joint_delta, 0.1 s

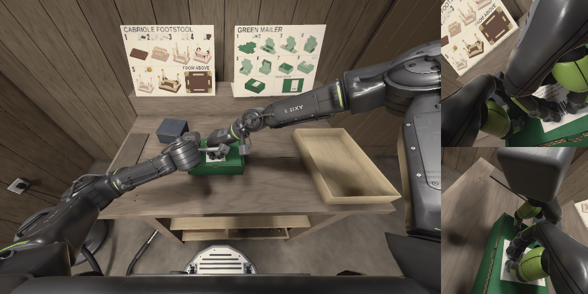R joints 113 21 -132 101 -44 16 143, 448 15 950, 2 7 -100, 20 98 7, 9, tips 15 36 124, 24 59 126, 6 60 125, -10 40 66, -22 39 59. L joints 49 28 -63 124 8 -103 72, 474 92 952, 25 3 -97, -96 -14 -25, 22, tips 14 -29 124, 23 -66 126, 6 -67 126, -10 -40 66, -21 -39 60. Torso joints 437. Base. Head 0 49. Camera 97 0 1404, 66 0 -75, 0 -100 0

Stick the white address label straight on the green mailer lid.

R494502501500500502498504t504496501i500500500r500501500l500500500 L492503489491486512505510t506510502m500500500r500500500l500500500 B500500500 E500499
